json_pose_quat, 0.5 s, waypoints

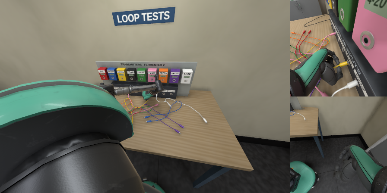R 343 -434 178, -23 39 -89, 97 18 -17, 12, tips 17 28 106, 18 66 108, 6 43 74, -10 40 66, -21 39 60. L 483 561 35, 44 23 -87, 67 -73 14, 0, tips 18 -35 106, 20 -56 109, 7 -44 68, -9 -40 60, -21 -39 54. Base. Head 52 37. Camera 87 68 559, 45 63 -64, 78 -62 -6
{"right": {"position": [0.343, -0.434, 0.178], "rotation": [0.218, -0.638, -0.735, -0.074], "gripper": 0.012, "thumb": [0.017, 0.028, 0.106], "index": [0.018, 0.066, 0.108], "middle": [0.006, 0.043, 0.074], "ring": [-0.010, 0.040, 0.066], "little": [-0.021, 0.039, 0.060]}, "left": {"position": [0.483, 0.561, 0.035], "rotation": [0.025, -0.895, -0.365, -0.254], "gripper": 0.000, "thumb": [0.018, -0.035, 0.106], "index": [0.020, -0.056, 0.109], "middle": [0.007, -0.044, 0.068], "ring": [-0.009, -0.040, 0.060], "little": [-0.021, -0.039, 0.054]}, "base": [0.000, 0.000, 0.000], "head": [0.900, 0.644]}

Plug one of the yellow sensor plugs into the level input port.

{"right": {"position": [0.343, -0.433, 0.178], "rotation": [0.212, -0.639, -0.736, -0.070], "gripper": 0.011, "thumb": [0.018, 0.027, 0.106], "index": [0.017, 0.066, 0.108], "middle": [0.006, 0.044, 0.074], "ring": [-0.010, 0.040, 0.065], "little": [-0.020, 0.039, 0.060]}, "left": {"position": [0.486, 0.564, 0.037], "rotation": [0.025, -0.895, -0.365, -0.255], "thumb": [0.019, -0.050, 0.099], "index": [0.022, -0.042, 0.100], "middle": [0.007, -0.045, 0.063], "ring": [-0.010, -0.042, 0.057], "little": [-0.021, -0.041, 0.052]}}
